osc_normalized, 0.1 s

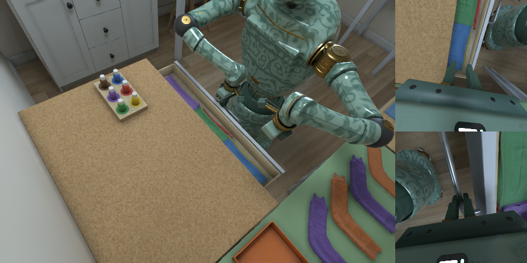R 369 7 710, 11 1 -99, 99 2 11, 12. L 490 298 935, 1 -17 -99, -100 0 -1, 24. Base. Camera 992 445 1636, -39 -36 -85, -79 61 11

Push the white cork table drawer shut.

[0.077, 0.002, 0.000, -0.008, -0.063, -0.001, 0.88, 0.000, 0.000, 0.000, 0.000, 0.000, 0.000, 0.56, 0.000, 0.000, 0.000]
